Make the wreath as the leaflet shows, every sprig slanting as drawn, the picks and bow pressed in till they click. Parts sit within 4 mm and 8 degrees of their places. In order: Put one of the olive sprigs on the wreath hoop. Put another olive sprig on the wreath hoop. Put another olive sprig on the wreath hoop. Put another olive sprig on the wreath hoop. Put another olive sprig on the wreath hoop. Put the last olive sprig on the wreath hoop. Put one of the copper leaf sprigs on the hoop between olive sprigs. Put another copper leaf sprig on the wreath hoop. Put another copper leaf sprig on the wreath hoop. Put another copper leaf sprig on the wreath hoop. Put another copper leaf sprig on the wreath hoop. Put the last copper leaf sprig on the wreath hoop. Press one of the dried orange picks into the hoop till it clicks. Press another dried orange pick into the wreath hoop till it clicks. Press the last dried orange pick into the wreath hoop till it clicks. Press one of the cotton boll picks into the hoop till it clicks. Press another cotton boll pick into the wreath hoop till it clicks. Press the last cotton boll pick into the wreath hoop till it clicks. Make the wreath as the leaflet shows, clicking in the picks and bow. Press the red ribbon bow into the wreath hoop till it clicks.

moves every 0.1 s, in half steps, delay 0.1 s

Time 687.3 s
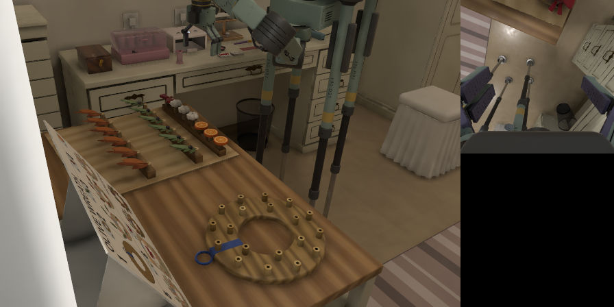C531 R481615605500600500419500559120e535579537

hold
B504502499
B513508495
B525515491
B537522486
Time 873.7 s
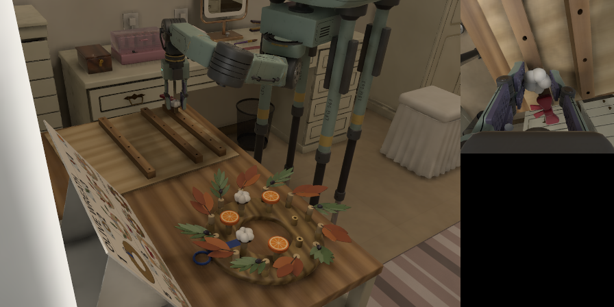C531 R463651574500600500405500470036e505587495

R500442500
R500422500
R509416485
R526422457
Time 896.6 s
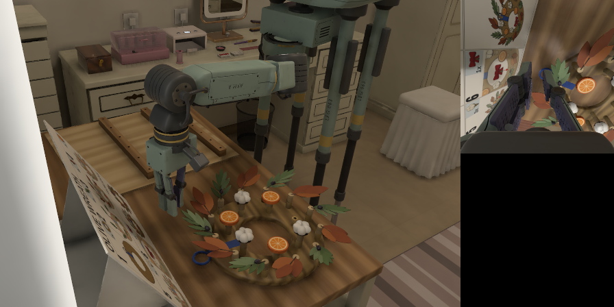C531 R479634419500600500564500577016e539588485

R494500528500520500540
R490500560500542500540
R488500591500570500540
R486500614502592499540e566492503
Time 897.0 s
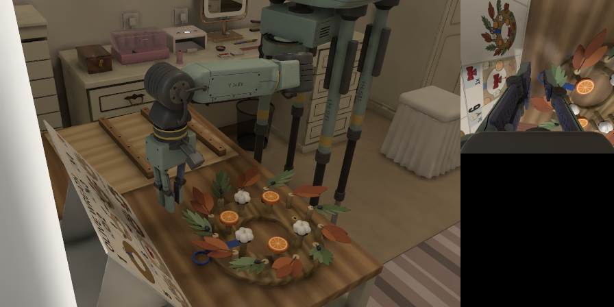C531 R477634426500600499578500562025e547585485

R482502626502604499540
R482502626502606499539
R482504626502606499500
R482504626502606499500
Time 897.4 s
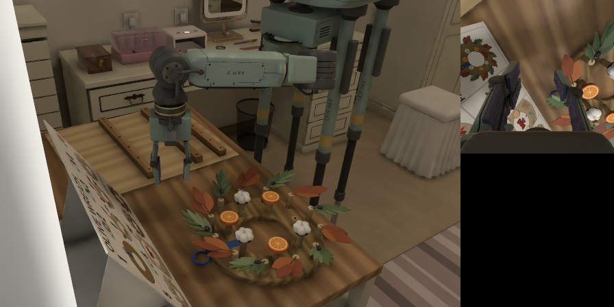C531 R474634452500600499600500492059e558585486

R482504624504604498500
R480504627504606498500
R480504625502604499500
R482502624502604499500
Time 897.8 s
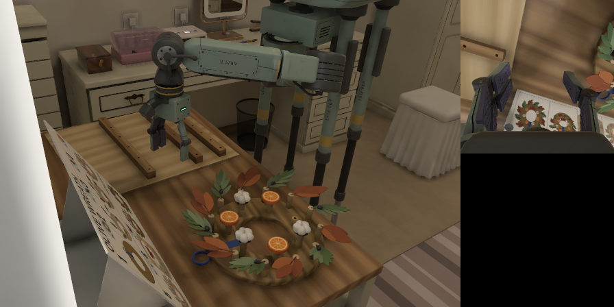C531 R470635479500600499567499426076e559587485

R481502629502606499500e467526488
R482504626504604498500e458526487
R480504627504606498500e446522490
R480504627502606499500e434520492
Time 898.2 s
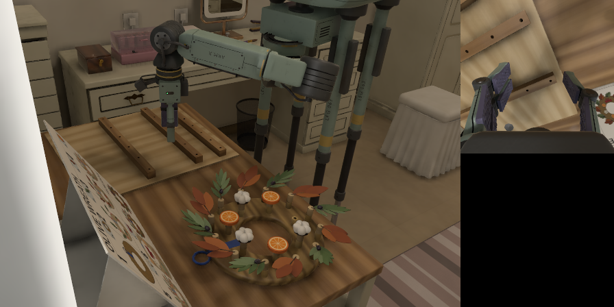C531 R467636505500600499497499400076e551591483

R482504624502604499500
R480502627502604499500e422498504
R480502627502604499500e419480514
R482502624502604499500e408488518
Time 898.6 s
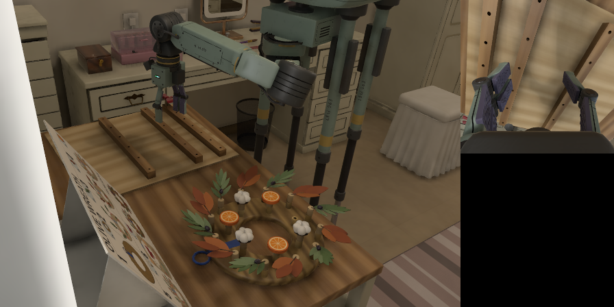C531 R463636532500600499428499430076e535591484

R481504622502604499500
R480504625502604499500
R480504627502604499500
R483504623502602499500
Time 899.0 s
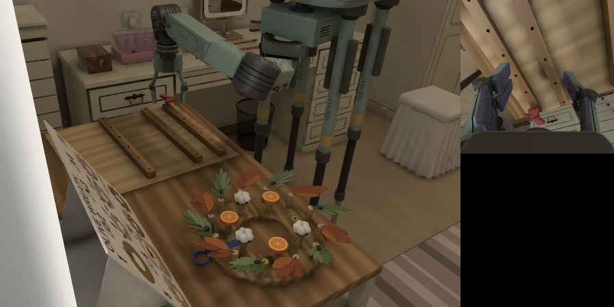C531 R459637558500600499400500500076e511592491

R483504622502602499500
R482508620502602499500e402490568
R485518595503582501500e432488556
R491524568501564502500
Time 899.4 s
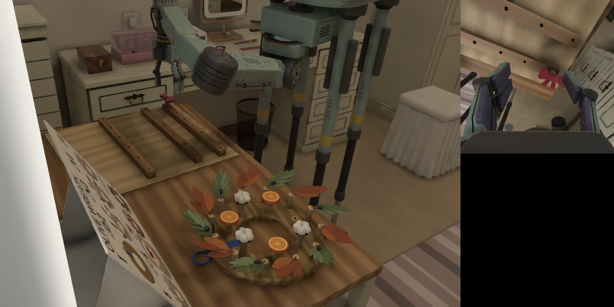C531 R455638583501600499426501568076e490592504

R496516532503534501500
R497506510
hold
hold
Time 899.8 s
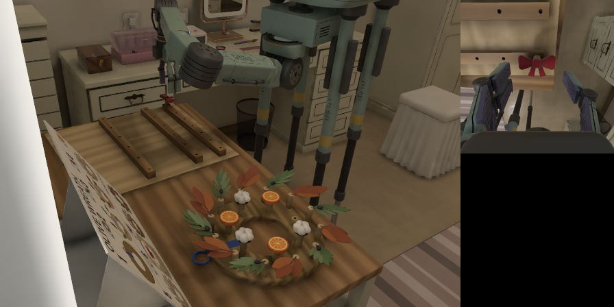C531 R454641590500600500442500582076e487593506

R502526499
R502548499
R502556499500500500500
R500546500
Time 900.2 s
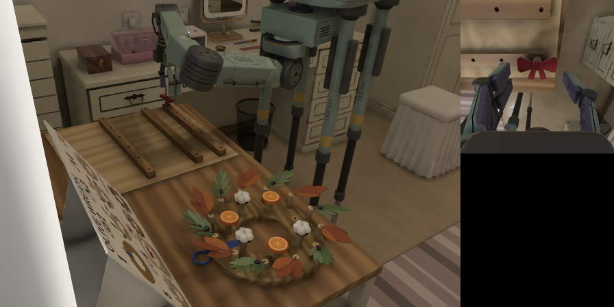C531 R455648590500600500442500582076e487597506

R500532500
R500520500
hold
hold
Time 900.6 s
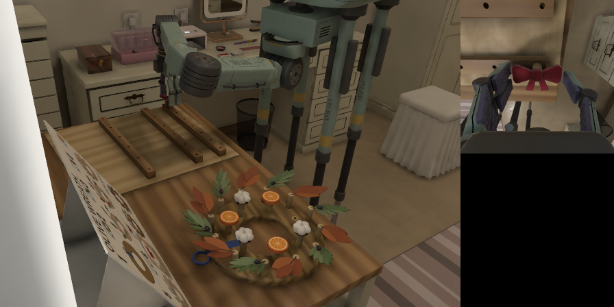C531 R455654590500600500442500582076e486599505

hold
R500500500500500500460
R500500500500500500460
R500500500500500500460
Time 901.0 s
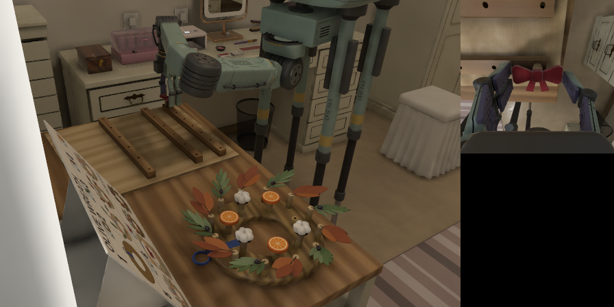C531 R455654590500600500442500582069e486599505

R500500500500500500460
R500500500500500500490
R500500500500500500490
R500488500500500500490
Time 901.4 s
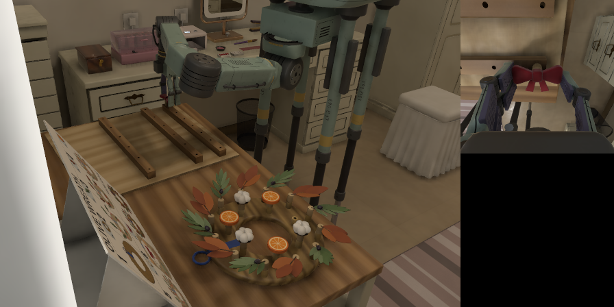C531 R455654590500600500442500582064e486599505

R500468500
R500442500
R500422500
R507416491500490500500
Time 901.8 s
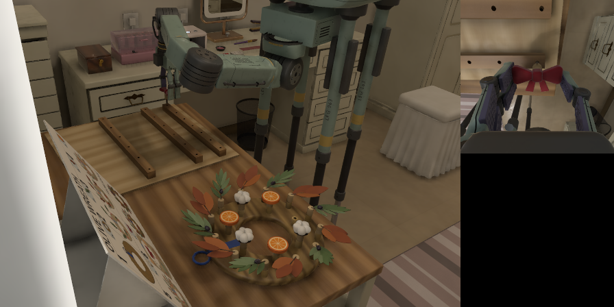C531 R455643590500600500442500582064e487594506

R517426474500472500500
R531448449499446498500
R544470428499418498500
R553486418500402500500
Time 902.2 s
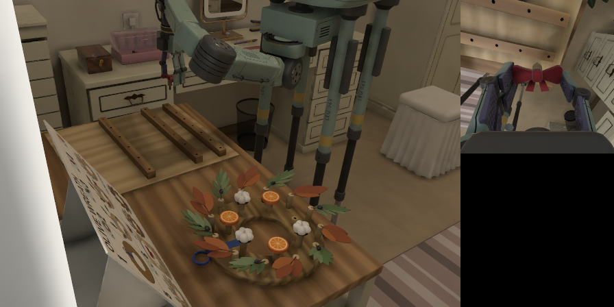C531 R461631580500600500416500555064e499586500

R557496412500396500500
R556500410499394498500
R553500413499396498500
R556500415499396498500e629490473
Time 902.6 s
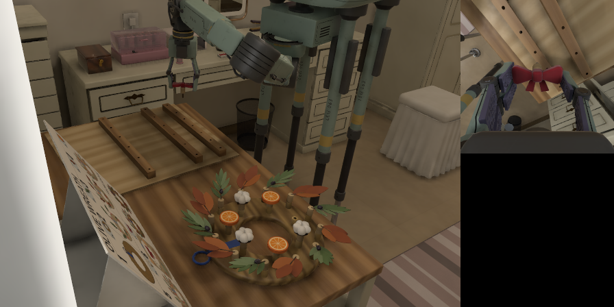C531 R472630561500600500402500480064e527580490

R556500415500398500500e618514478
R556502410500396500500e628512486
R555500413499394498500e633496504
R556500415499396498500e632486522
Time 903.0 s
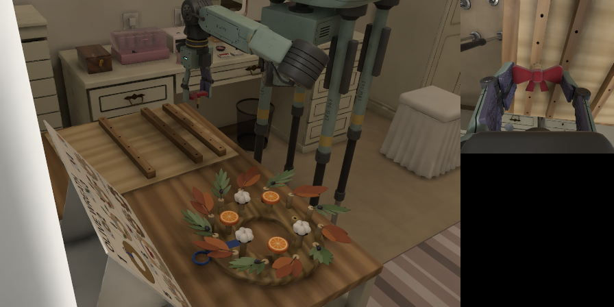C531 R484630543499600500442500419064e554582487

R555500413499394498500
R555500413500398500500
R557500412499396498500e605506535
R557498412497396499500e592514534
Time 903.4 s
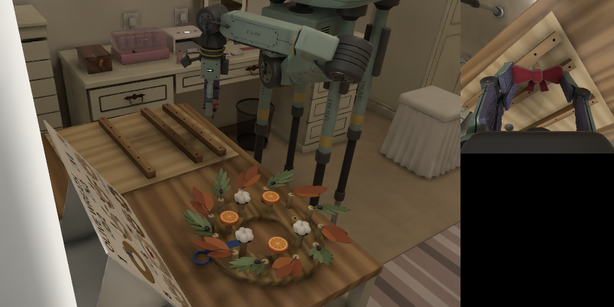C531 R496630524500600501515501401064e581581494

R553500413497396499500e583500544
R553500413499396498500
R555500413499396498500e566490551
R555500413497396499500e556508537
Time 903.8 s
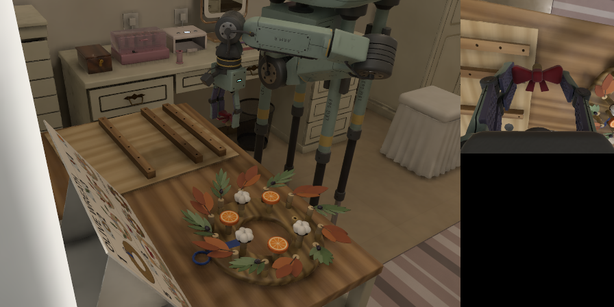C531 R508630506500600501579500439064e597580504

R554500411498396501500e548502539
R555500413498396501500e536498535
R555498413497396499500e530506525
R553500413499398498500e520498522
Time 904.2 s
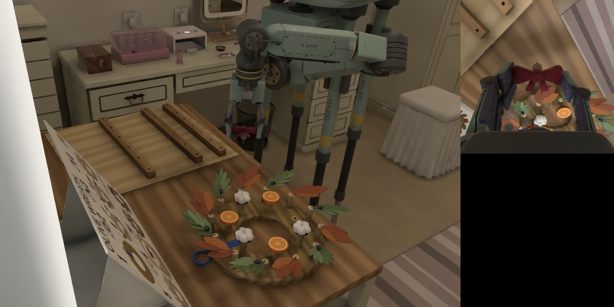C531 R520630487499600500599501513064e606582511

R553500413499398498500e513504512
R554500415497398499500e512506508
R555500413497396499500e506494510
R554500411497396499500e503502501
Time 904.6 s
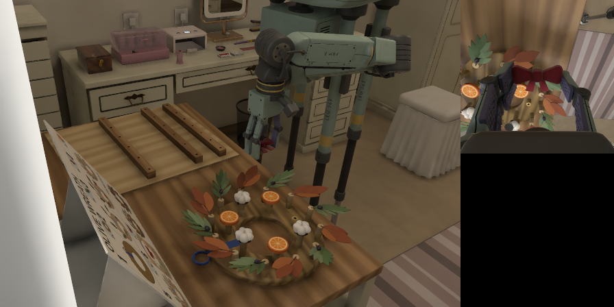C531 R531630469500600501564500577064e609581514

R553500413498396501500e500510494
R552502412498394501500e493500492
R554502411499394498500
R547504420499406498500e485500485
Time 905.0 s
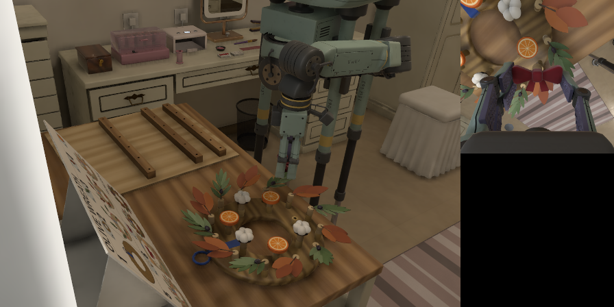C531 R543630450500600501491499600064e607581512

R536508440497428499500e494522481
R523510460497452499500e497518486
R508506482497478499500e498506494
hold
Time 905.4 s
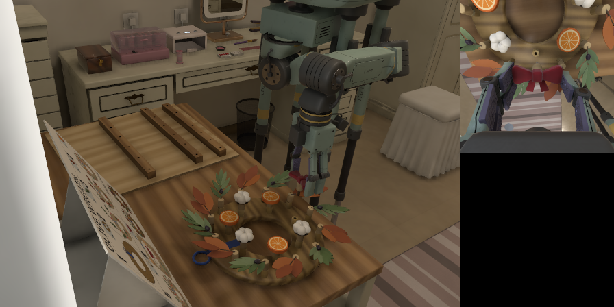C531 R549632441500600500455500589064e606584510

hold
hold
hold
R498542501
R500580500
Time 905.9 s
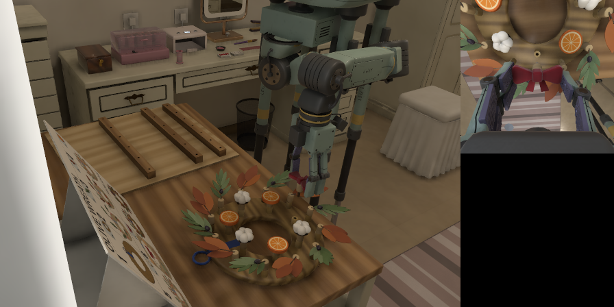C531 R548632441500600499455501589064e607585509

R499580498
R499548498
R501526502
R501518502
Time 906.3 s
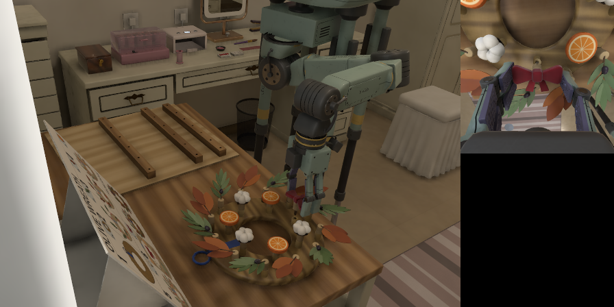C531 R548647441500600500455500589064e608590509

R500512500
R500508500
R500506500
hold
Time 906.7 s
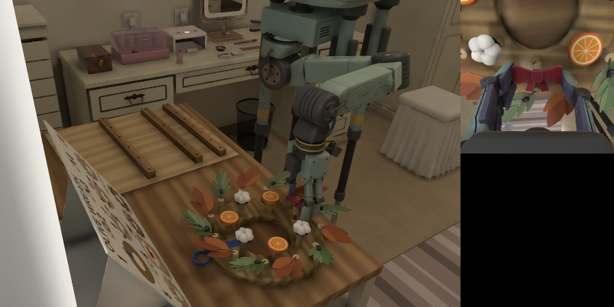C531 R549649441501600500455501589064e609591509

hold
hold
R499514498
R499528498
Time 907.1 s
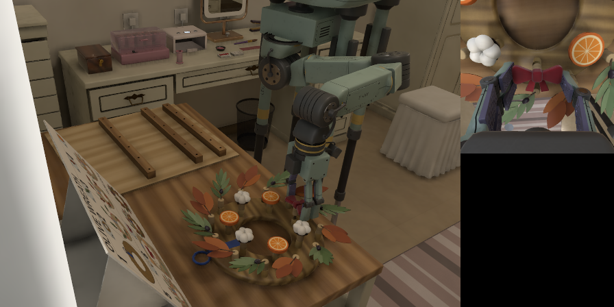C531 R549650441500600500455501589064e609592509

R500532500
R498522501
R498522501
R498520501
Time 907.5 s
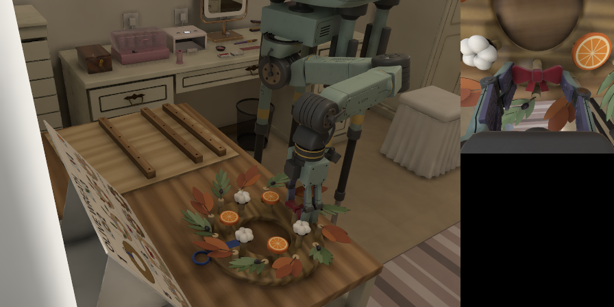C531 R549652441500600499455501589064e609593508

R498512501
R498502501
R498498501
R498496501
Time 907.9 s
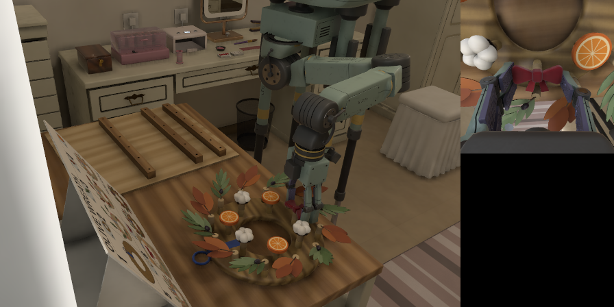C531 R549652441500600500455500589064e609593509

hold
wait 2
R499496498500500500510
R499496498500500500507
R500496500
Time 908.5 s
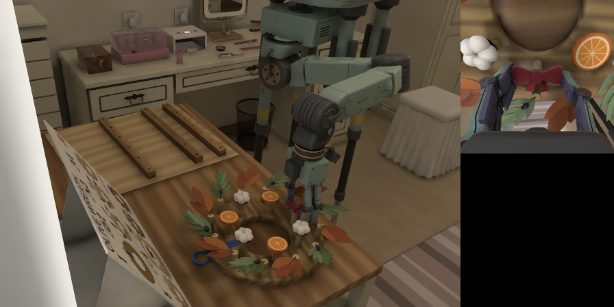C531 R548652441500600499455500589070e609593508

hold
R500490500
R500472500
R500442500
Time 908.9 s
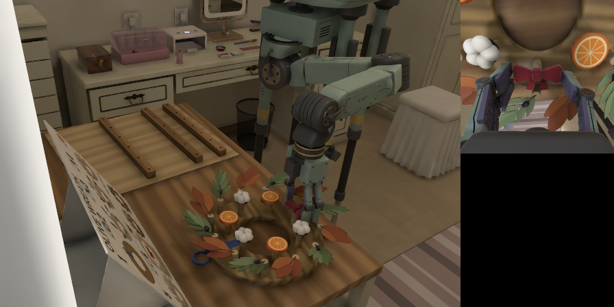C531 R548649441500600500455500589071e609591509

R502410499e488466503
R503390501
R506388504
R522398512e495466513
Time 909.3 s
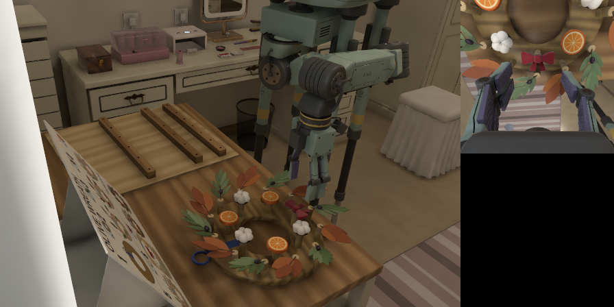C531 R549628441500600499455501589071e606582510

R548412523502500499500e514484524
R567436531e531502533
R570468534
R552494526
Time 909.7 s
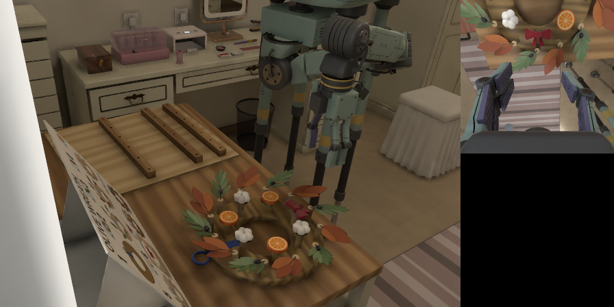C531 R561614447500600499455501589071e611581517

R525504514
hold
hold
hold
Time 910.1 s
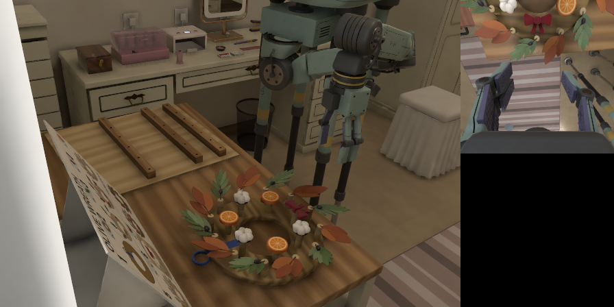C531 R564614449500600500455500589071e613581519

R501500476500498500500
R502502452500494500500
R503512434500488500500
R505530433500484500500
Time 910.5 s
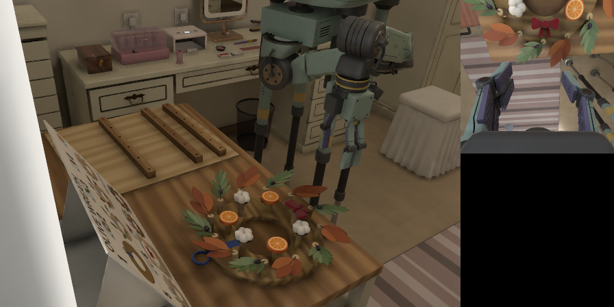C531 R564615441500600500451500587071e609582514

R504560451500482500500
R502584469497482499500
R502588458497482499500
R506574439498482501500
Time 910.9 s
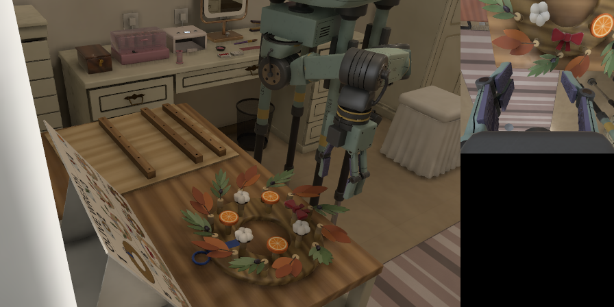C531 R565630431500600500440500580071e607588508

R503558438498484501500
R502544452497488499500
R502522473
hold
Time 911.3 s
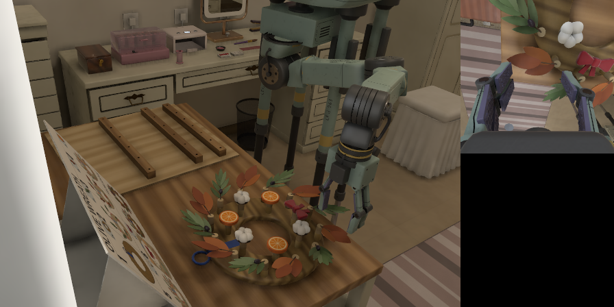C531 R566640421500600500433500575071e602593502

R500500500500500500500
hold
hold
R487496479498496501509
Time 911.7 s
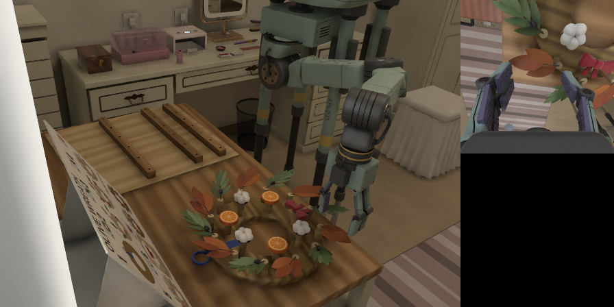C531 R566640421500600500433500575071e602593502

R475492454497492503500
R458496429495486504500
R451502416493480505500
R452510418493480505500
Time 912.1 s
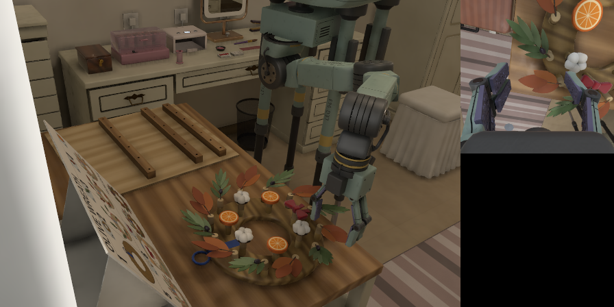C531 R558639408497600498426499568080e589594493

R459518430493484503500
R476530458
R491538484497496499500
R501538497498498501500
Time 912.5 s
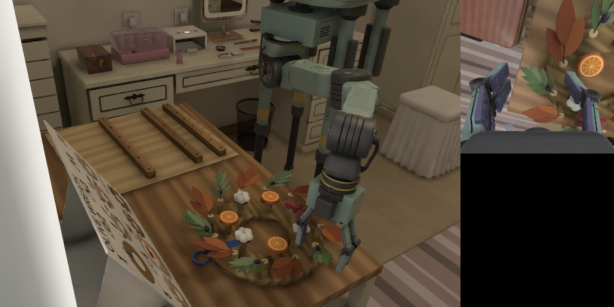C531 R552645398496600495421500562080e579597487

R500534500
R500524500
R500518500
R502514499
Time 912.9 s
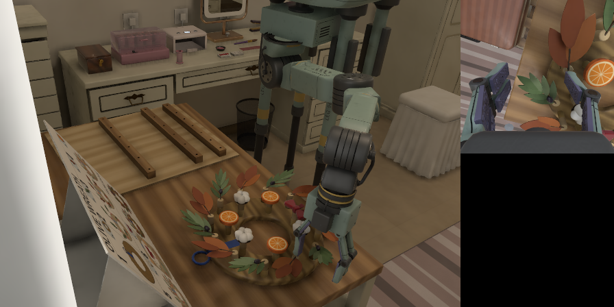C531 R552650398496600494421500562080e581600488

R502512499
R500510500
R499512498
hold
